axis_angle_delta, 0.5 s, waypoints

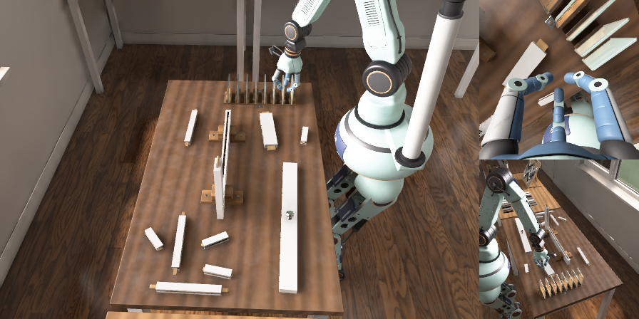R 279 -201 147, 8 -6 -99, -95 -31 -6, 22, tips 0 -19 147, 16 9 147, -17 9 147. Base. Camera 421 1102 1097, 2 -69 -72, -100 -3 0

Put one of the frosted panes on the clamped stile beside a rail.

position: -4.5 -8.9 -1.8; rotation: 0.19 0.22 -0.96 18.9; gripper: 2.2; index: 0.0 0.0 0.0; middle: 0.0 0.0 0.0
base: 0.0 0.0 0.0
